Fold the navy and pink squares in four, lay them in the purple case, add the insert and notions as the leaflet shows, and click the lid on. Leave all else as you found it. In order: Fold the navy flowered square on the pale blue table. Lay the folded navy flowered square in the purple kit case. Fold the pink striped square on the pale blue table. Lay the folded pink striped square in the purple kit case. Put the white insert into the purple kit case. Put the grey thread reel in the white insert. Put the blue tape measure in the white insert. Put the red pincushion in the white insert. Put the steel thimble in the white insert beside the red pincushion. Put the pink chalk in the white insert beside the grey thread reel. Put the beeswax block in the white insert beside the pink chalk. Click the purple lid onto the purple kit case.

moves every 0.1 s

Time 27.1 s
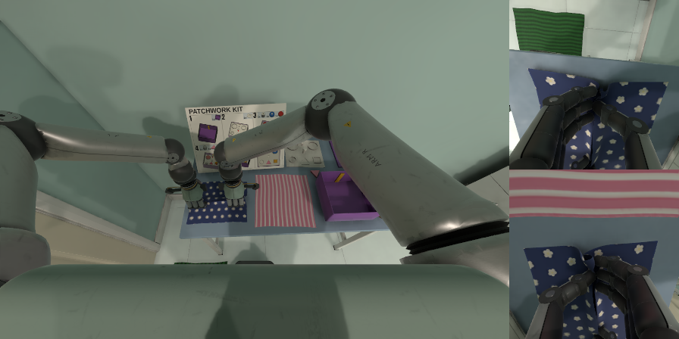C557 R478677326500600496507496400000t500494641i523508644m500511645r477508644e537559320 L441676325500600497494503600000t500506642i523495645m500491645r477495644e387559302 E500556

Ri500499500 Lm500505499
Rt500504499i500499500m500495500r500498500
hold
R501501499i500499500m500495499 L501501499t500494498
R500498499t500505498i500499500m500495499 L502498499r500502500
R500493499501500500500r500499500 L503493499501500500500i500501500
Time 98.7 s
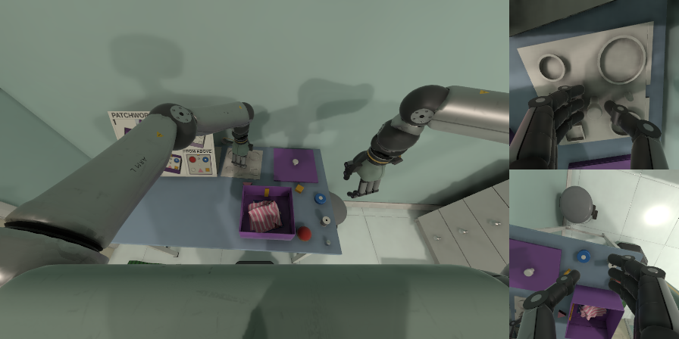C557 R581633323500600500526500403042t500470645i523529647m500529647r477529646e633539277 L485675379500600500534500594029t500524645i523477646m500477646r477478647e454567318 E500556

Lt500496500i500505500m500505500r500505500
Lt500496500i500505500m500505500r500505500
Lt500496500i500505500m500505500r500505500
Lt500496500i500505500m500505500r500505500
Lt500496500i500505500m500505500r500505500
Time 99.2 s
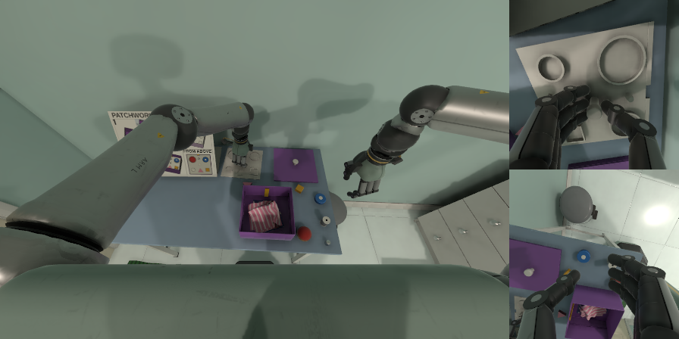C557 R581633323500600500526500403042t500470645i523529647m500529647r477529646e633539277 L485675379500600500534500594015t500518644i523485647m500485647r477486647e454567318 E500556

Lt500496500i500505500m500505500r500505500
Lt500496500i500505500m500500499r500505500
Lt500501500i500505500m500499500r500505500
Li500505500r500505500
Li500505500r500505500
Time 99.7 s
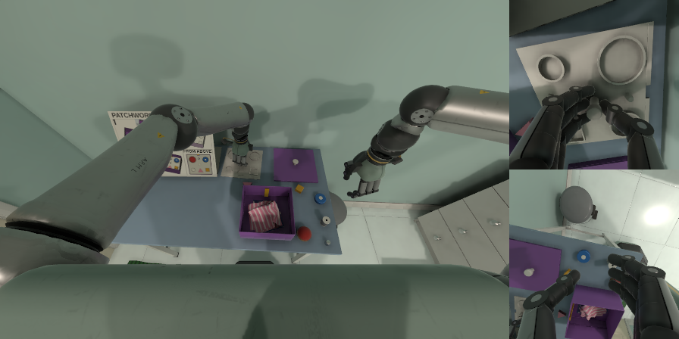C557 R581633323500600500526500403042t500470645i523529647m500529647r477529646e633539277 L485675379500600500534500594013t500516645i523492647m500486647r477492647e454567318 E500556

Lt500494498i500501499m500503499r500502499
Lt500488496i500503498m500506498r500503498
Lt500484494i500505497m500509497r500505497
L499496498t500487495
L499482498m500511496
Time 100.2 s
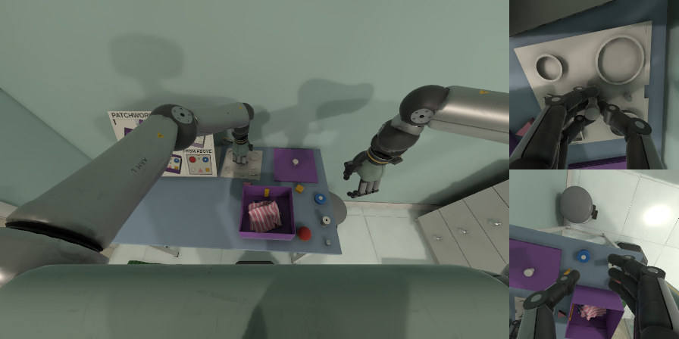C557 R581633323500600500526500403042t500470645i523529647m500529647r477529646e633539277 L485675379500600500534500594009t500511643i523498644m500485647r477499644e454567318 E500556

L499465498i500502499m500513495r500502499
L499452497m500514495
L500447492t500491497
L505452481
L511461468
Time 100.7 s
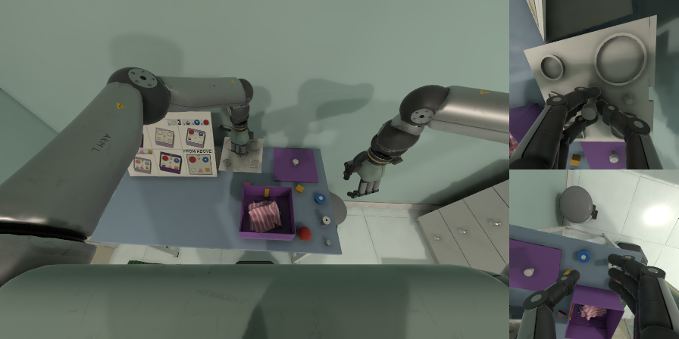C557 R581633323500600500526500404042t500470645i523529647m500529647r477529646e633539276 L486652375500600501534500594008t500510643i523500643m500484648r477500643e443549321 E500556

L515477457499499499500i500501500m500516494r500501500
L518490450499498499500
L518497448499498500500
L519499448499498500500
L519499449
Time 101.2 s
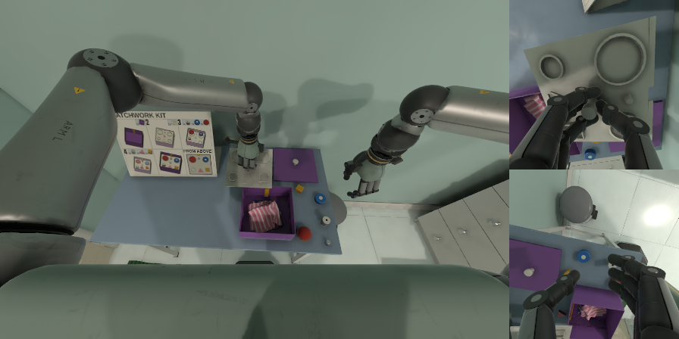C557 R581633323500600500526500403042t500470645i523529647m500529647r477529646e633539277 L496646350500600500532500595008t500510644i523501643m500484648r477501643e434544321 E500556

L517499452500499500500
L516499454500498500500
L515499455
L515499457499499500500
L515500458499499499500i500501500m500517493r500501500e516494500
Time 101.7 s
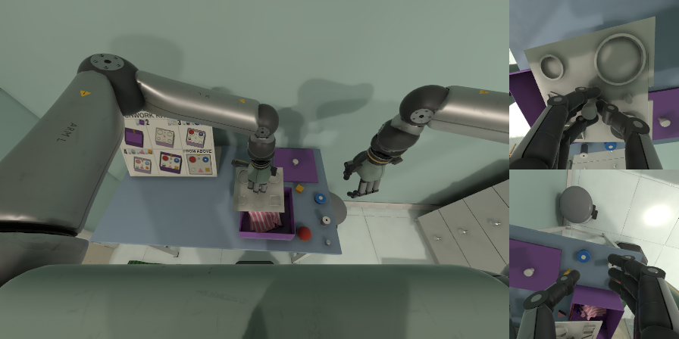C557 R581633323500600500526500403042t500470645i523529647m500529647r477529646e633539277 L505646326500600501530500596008t500510644i523501643m500484648r477501643e437546321 E500556

L513500461e518491499
L512500465500499500500
L507505476
L503508490
L499506497499500500500
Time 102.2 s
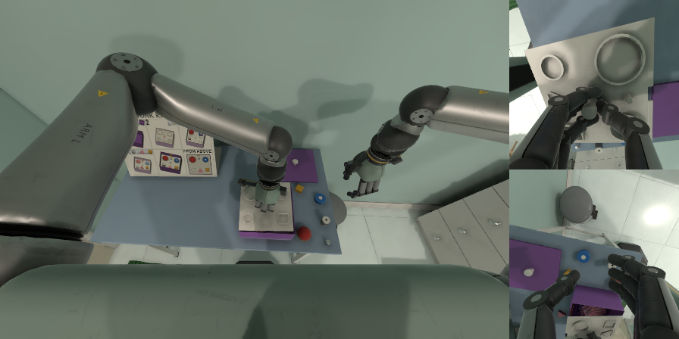C557 R581633323500600500526500403042t500470645i523529647m500529647r477529646e633539277 L510649312500600501528500596008t500510644i523501643m500484648r477502643e444545321 E500556

hold
L499499499
L500499499
hold
hold
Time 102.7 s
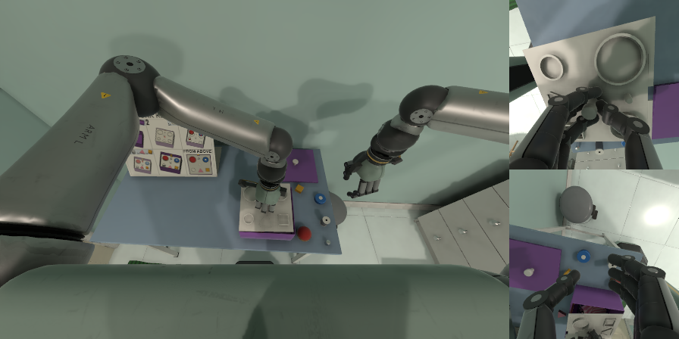C557 R581633323500600500526500403042t500470645i523529647m500529647r477529646e633539277 L510649311500600500528500596008t500510644i523501643m500484648r477502643e444546321 E500556

hold
hold
Lm500518493
L499499500
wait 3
L500500499499500500500
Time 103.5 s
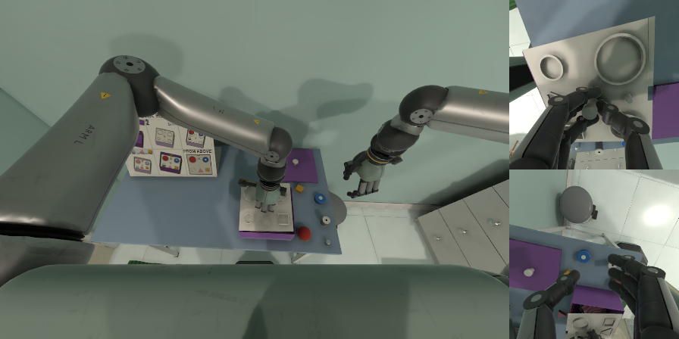C557 R581633323500600500526500403042t500470645i523529647m500529647r477529646e633539277 L510649312500600500528500596008t500510644i523501643m500484648r477502643e444546321 E500556

L501501500497501501500
L502502500495501502500
L503502500494501502500
L502503499495501501500
L501503499496501501500
